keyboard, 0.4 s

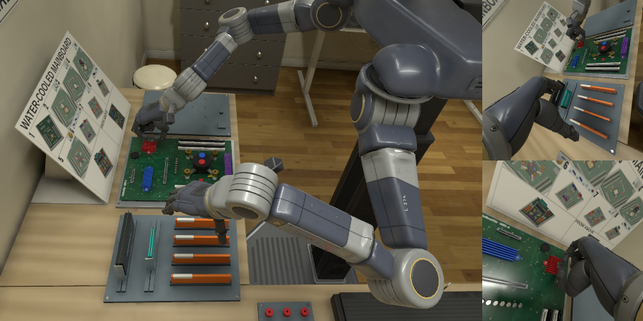R -186 782 817, 1 100 1, -99 1 15, 6, tips 18 31 107, 18 61 108, 6 44 64, -10 41 57, -22 41 52. L -14 633 436, 0 100 0, 75 0 -66, 96, tips 15 12 123, 21 -106 124, 4 -106 125, -13 -107 122, -28 -104 102. Base. Camera 825, 8 72 69, 99 -10 0

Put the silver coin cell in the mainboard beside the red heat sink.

R> a36 f14 s36 q1 x6 L> s1
